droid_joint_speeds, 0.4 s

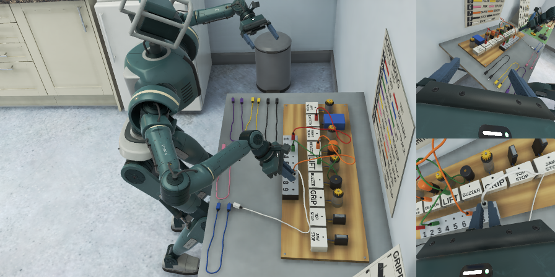R joints 74 71 -82 122 -129 65 -115, 498 -295 112, 61 0 -79, -8 -99 -7, 12. L joints -45 68 55 110 -46 63 -61, 391 377 225, 53 -76 -39, -82 -57 1, 110. Torso joints 310. Base. Camera 474 -1379 1293, -16 72 -67, 99 12 -11

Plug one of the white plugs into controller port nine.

[-0.18, 0.02, -0.10, 0.03, -0.43, -0.19, 0.04, 1.00, 0.00, 0.00, 0.00, 0.00, 0.00, 0.00, 0.00, 0.00, 0.000, 0.000, 0.000, 0.000]
